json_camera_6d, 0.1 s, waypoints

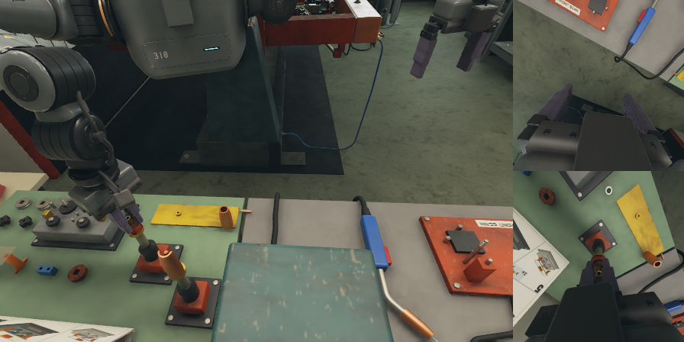R -250 99 519, 6 72 69, 51 -62 60, 16. L 378 -213 536, 6 72 69, -98 16 -8, 94. Base. Camera 1451, -6 -72 -69
{"right": {"position": [-0.250, 0.099, 0.519], "rotation": [-0.858, -0.314, 0.406, 0.509, -0.620, 0.597], "gripper": 0.016}, "left": {"position": [0.378, -0.213, 0.536], "rotation": [0.170, 0.673, -0.720, -0.983, 0.163, -0.080], "gripper": 0.094}, "base": [0.000, 0.000, 0.000]}

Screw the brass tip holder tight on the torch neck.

{"right": {"position": [-0.251, 0.100, 0.521], "rotation": [-0.165, -0.675, 0.720, 0.984, -0.160, 0.075], "gripper": 0.009}, "left": {"position": [0.378, -0.213, 0.536], "rotation": [0.170, 0.673, -0.720, -0.983, 0.163, -0.080], "gripper": 0.094}, "base": [0.000, -0.001, 0.000]}
